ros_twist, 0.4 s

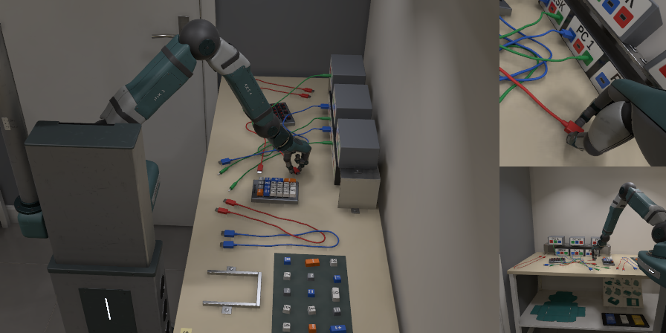R 350 -485 15, 4 1 -100, 45 -90 1, 4, tips 16 32 124, 16 58 126, 6 45 62. Base. Camera -1203 -419 1184, 80 4 -60, 5 -100 0

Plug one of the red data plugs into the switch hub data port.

twist: {linear: {x: 0.003, y: 0.003, z: -0.001}, angular: {x: -0.45, y: 0.54, z: 0.93}}
gripper: {position: 0.000}
thumb: {thumb_x: -0.001, thumb_y: -0.006, thumb_z: 0.003}
index: {index_x: -0.001, index_y: 0.004, index_z: 0.002}
middle: {middle_x: 0.000, middle_y: 0.000, middle_z: 0.000}
cmd_vel: {linear: {x: 0.000, y: 0.000}, angular: {z: 0.000}}
